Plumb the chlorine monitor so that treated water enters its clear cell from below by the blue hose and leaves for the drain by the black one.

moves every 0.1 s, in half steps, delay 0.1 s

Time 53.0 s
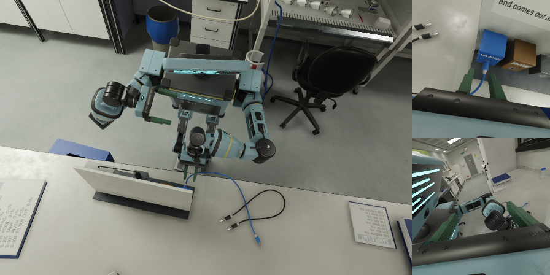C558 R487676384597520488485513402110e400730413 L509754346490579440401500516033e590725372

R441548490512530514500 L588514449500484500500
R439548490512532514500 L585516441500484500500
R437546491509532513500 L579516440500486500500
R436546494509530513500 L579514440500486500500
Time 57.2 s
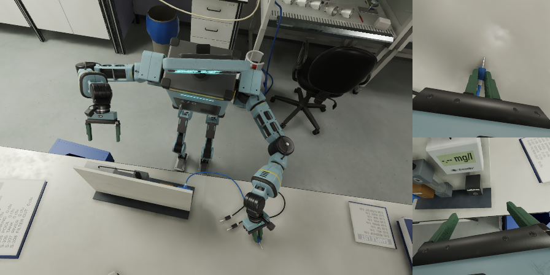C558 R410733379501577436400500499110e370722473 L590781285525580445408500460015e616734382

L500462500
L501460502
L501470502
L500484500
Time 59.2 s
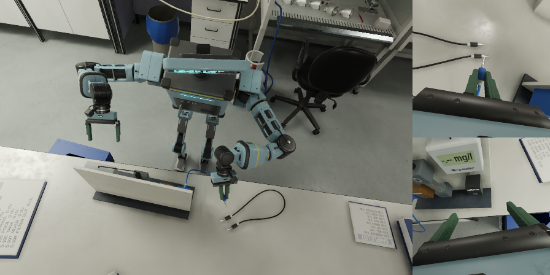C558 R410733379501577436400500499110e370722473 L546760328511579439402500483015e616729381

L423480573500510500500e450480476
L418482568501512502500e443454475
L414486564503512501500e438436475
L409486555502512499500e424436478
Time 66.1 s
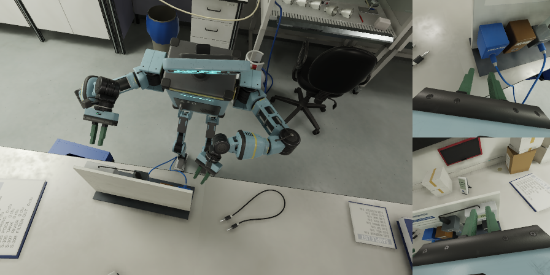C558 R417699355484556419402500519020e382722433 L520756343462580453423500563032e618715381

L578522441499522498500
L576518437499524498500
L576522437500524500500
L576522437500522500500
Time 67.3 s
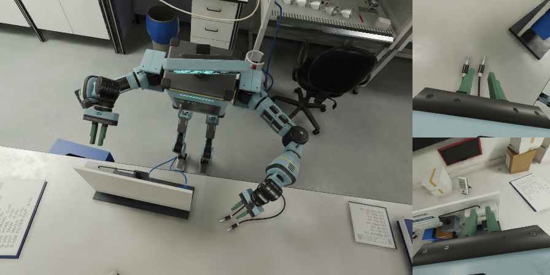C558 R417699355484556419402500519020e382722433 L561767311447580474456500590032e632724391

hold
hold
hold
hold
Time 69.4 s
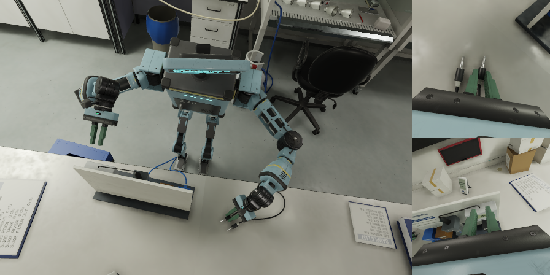C558 R417699355484556419402500519020e382722433 L556781309445580476459500591016e626730387

L500462500
L500460500
L500470500
L500484500
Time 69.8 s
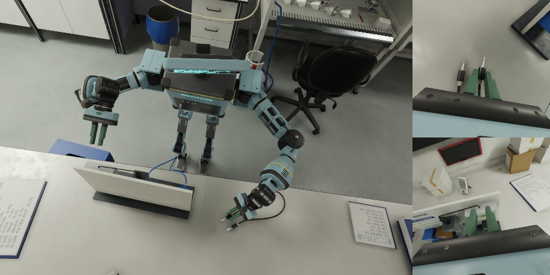C558 R417699355484556419402500519020e382722433 L556774309446580476459500591016e627727387

hold
hold
hold
R495508471 L483490520500494500500
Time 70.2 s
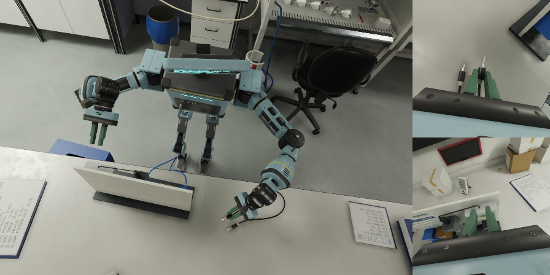C558 R417699355484556419402500519020e382722433 L556772309446580476459500591016e627726387

R488516441 L464478540500486500500e520478512
R485522422 L452468556500482500500
R484522416 L446462566500480500500
R484522414 L442460572500480500500
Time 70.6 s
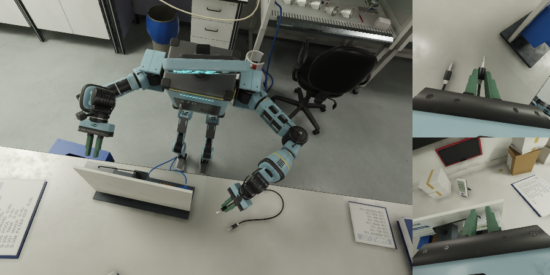C558 R414702342484556419402500519020e385724429 L548767318449580470450500586016e630723389

R484524420 L442460572502478499500
R490528445 L441460570503478501500
R494530474 L439460571501478502500
R498526496499498498500 L439460569501478502500
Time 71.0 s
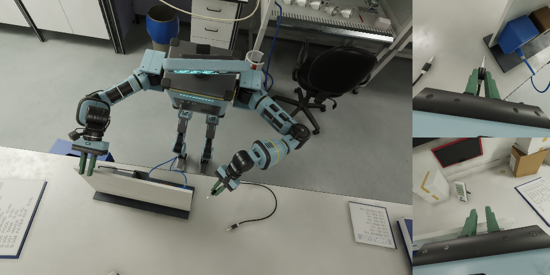C558 R412708327484556419402500519020e389725423 L535758334454580462436500577016e630717389

R501516506 L437460566502478499500e456464471
R501510506 L433460558502478499500
L427460550500478500500
L421460542501478502500
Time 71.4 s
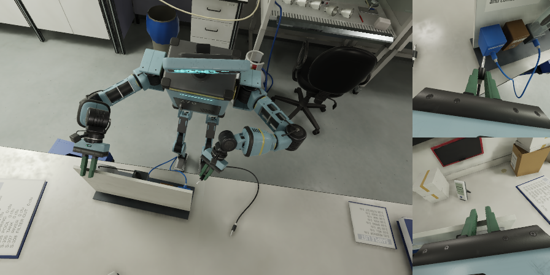C558 R412711328485556418402501518020e388728425 L521749348461580455424500565016e621710383

L416460533503476501500
L412460525502478499500e391456470
L409460519500478500500e385454480
L410462516500478500500e382460488
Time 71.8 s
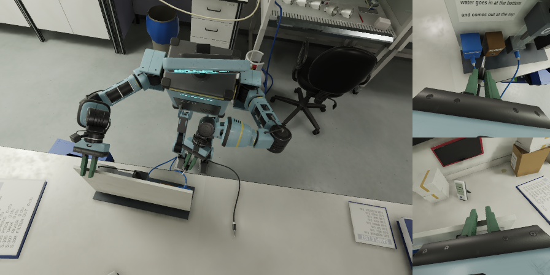C558 R412711328485556418402500518020e388728425 L502739354470581449414500551016e599702375

L410462516500478500500e381464500
L409464515498478501500e384464509
L406468514498480501500
L405474508500480500500
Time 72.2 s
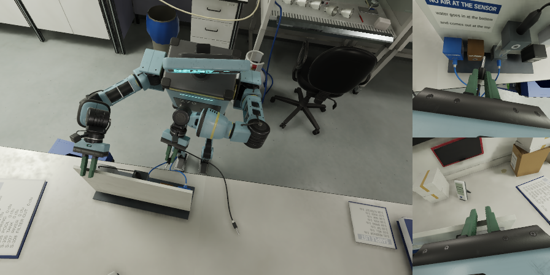C558 R412711328485556418402500518020e388728425 L482732358479580444406500535016e572694375

L405480503501478502500
L418488501499482503500
L435496499498486501500
L465500497
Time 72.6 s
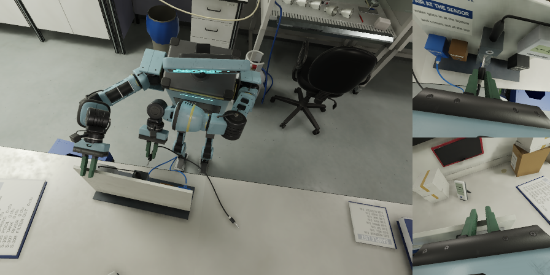C558 R412711328486556418402500518020e388728425 L463728359487580442402500521016e548691382

L488500499500498500500
hold
hold
hold
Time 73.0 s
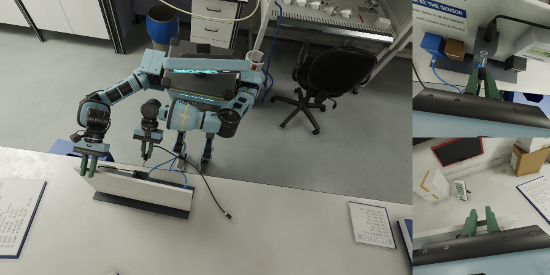C558 R412711328485556418402500518020e388728425 L460728358489580442402500519016e542691384

hold
hold
hold
hold
L499514494
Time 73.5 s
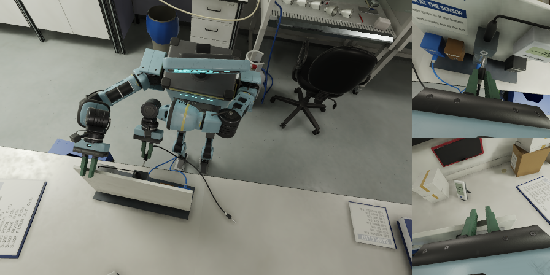C558 R412711328485556418402500518020e388728425 L460728358489580442402500519016e543691384

L499528489500498500500
L498528487
L498522487
L498512487
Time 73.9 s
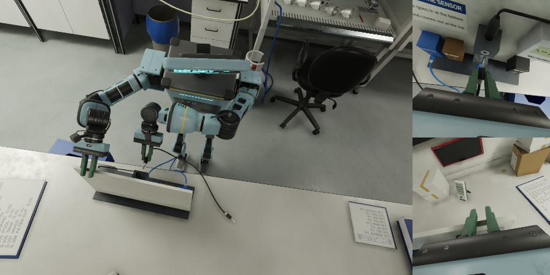C558 R412711328485556418402500518020e388728425 L459733356489580442402500518016e542694383

L498502487
L496500488
L496500488
L498500487
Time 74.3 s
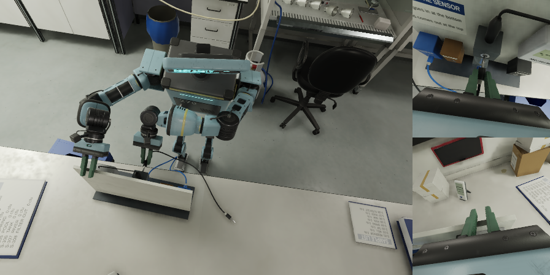C558 R412711328485556418402500518020e388728425 L459734354489580442402500518016e542695383

L498500487
hold
hold
hold
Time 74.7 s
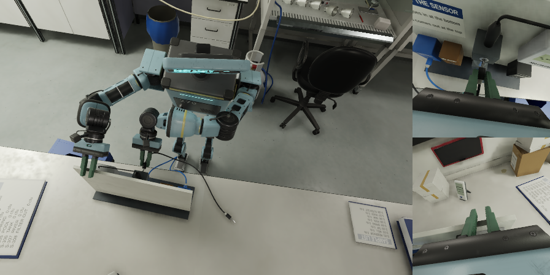C558 R412711328485556418402500518020e388728425 L458734351489581442402500518016e542695383

hold
Le500516496
Le498530492
Re498496501 L500500496e497528495
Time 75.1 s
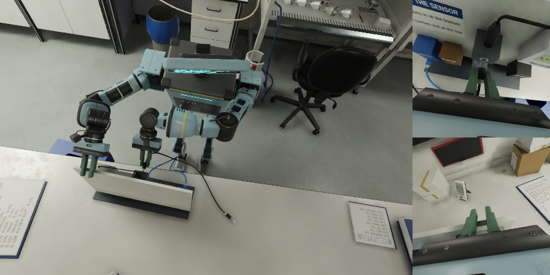C558 R412711328485555418402500518020e388728425 L458734351489580442402500518016e541698382

L498500487e495516498
L497500481
L496500475
L496500470
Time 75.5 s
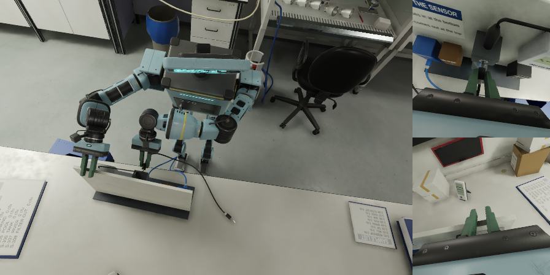C558 R412711328486555418402500518020e388727425 L458734349489581443402500518016e540701382

L495498473496498502500
L495498469
L495498464
L495500464e499510498
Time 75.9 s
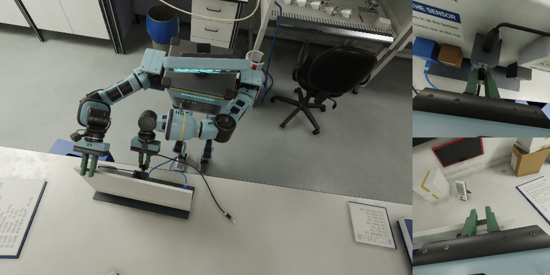C558 R412711328485555418402500518020e388727425 L458734348490582443402501518016e539701383

L497500468e501510497
L497500477
L500500491
L502500499e508490498
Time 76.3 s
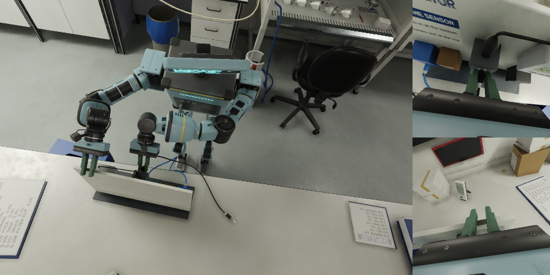C558 R412711328485555418402500518020e388727425 L457734346489581442402500518016e539702383

L502500504
L503498505
hold
hold
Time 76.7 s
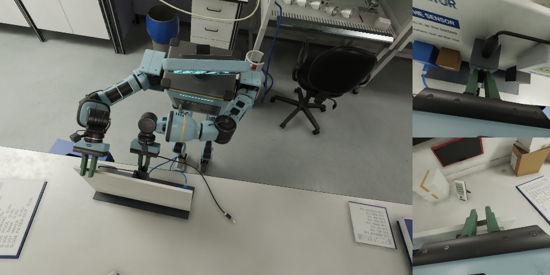C558 R411711328485556418402500518020e388727425 L457734346489580441402499518016e540701382

L503498505502500499510
hold
hold
hold
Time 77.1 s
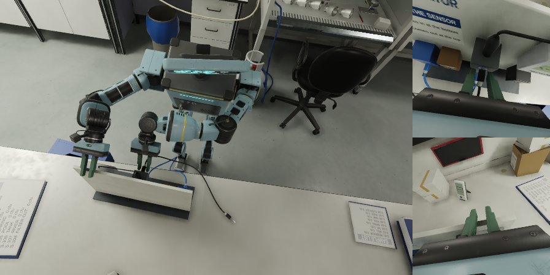C558 R412711328485556418402500518020e388727425 L458734346489580442402499518026e540701382

L498502501
L498504501
L499506503
hold
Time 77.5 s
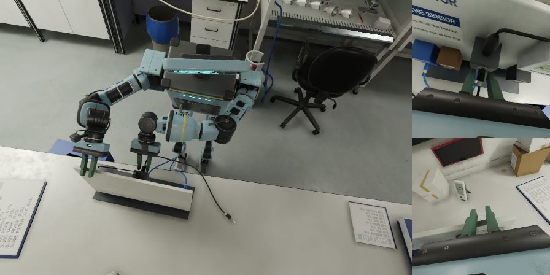C558 R412711328485556418402500518020e388727425 L457734347489581442402500518026e540701382

hold
hold
L500500500500500500474
hold
hold
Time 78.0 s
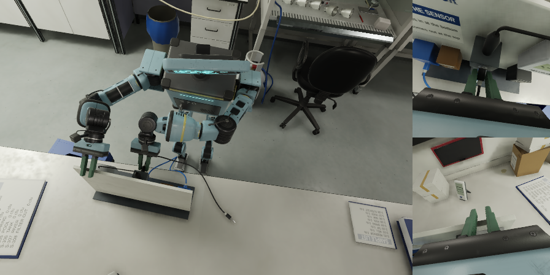C558 R412711328485556418402500518020e388727425 L457735347489581442402500518016e540701382

hold
L501500497
L500500491
L498500483
L496500479
L496500479
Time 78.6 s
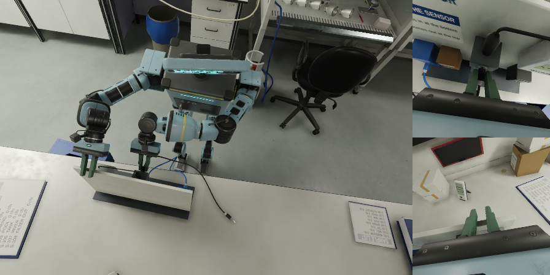C558 R412711328485555418402500518020e388728425 L457735346489581443402500518016e540701383

hold
L500500487
L501500493
L502500499
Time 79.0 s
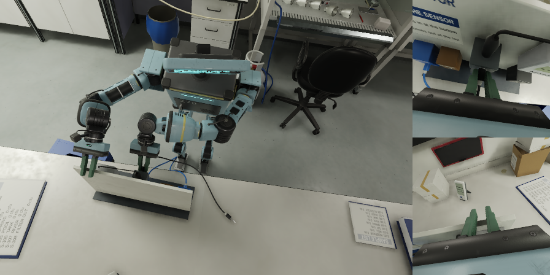C558 R412711328485555418402500518020e388728425 L457735346489581443402500518016e539701383

L501500502
L502500504
hold
hold
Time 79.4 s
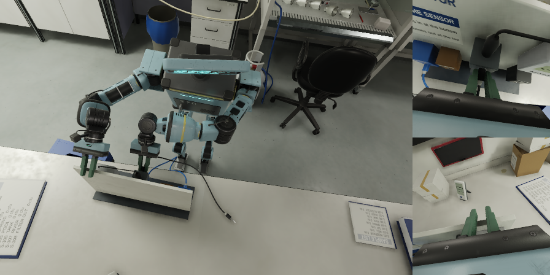C558 R412711328485556418402500518020e388727425 L457735346489580442402499518016e540701382

R504484516 L502500504500498500516
R506464533 L503494505
R506450555503500501500 L508472512
R505454567504496500500 L519454515
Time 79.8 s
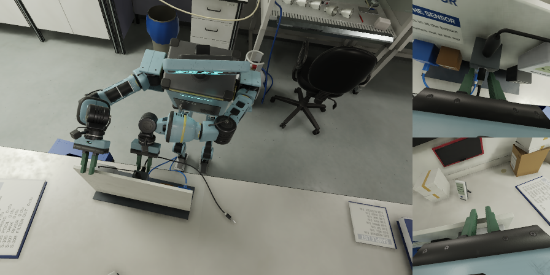C558 R412707331485556418402500518020e387726425 L458734346489580442402499518032e540701382

R500472580511492499500 L552462505499494498500
R496494589517490498500 L586480492500488500500
R494506595520488499500 L602496484500486500500
R493514598520488499500 L607506482502484499500
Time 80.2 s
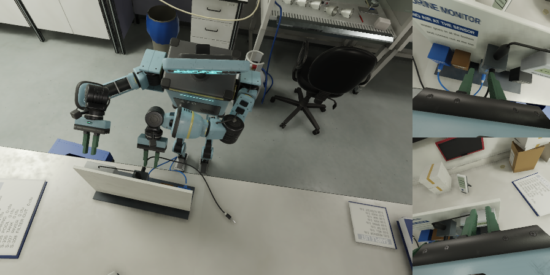C558 R412701351490563423401500512020e381721435 L471727347492580440401499512032e554697378

R491516598520488499500e469492563 L608514483502482499500
R491516597520486499500e467478577 L606520484500480500500e586496484
R492514582517488498500e471482575 L605528485500476500500e582488494
R495512565514492497500e482488554 L603534486502474499500
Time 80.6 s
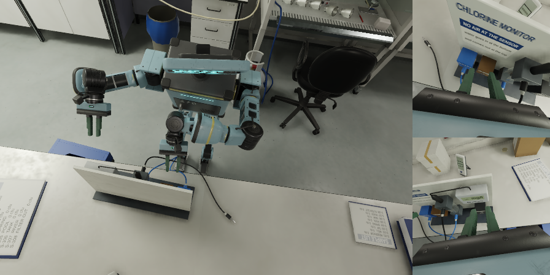C558 R410704372498573432400499502020e374719451 L495730343500580440400499498032e573696374

R498506537510494497500e494496523 L601538483502474499500e571502502
R498502510e497500508 L600542481502472499500e567496504
L596544476502472499500e563506504
L590548470500472500500
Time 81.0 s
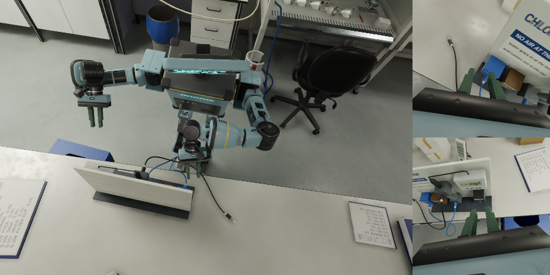C558 R410705379501576435400500499020e373718454 L514737340511580441402499480032e585696374

L584552462499470498500
L579556456501470497500
L570558449502472499500
R500500500 L566560444500472500500
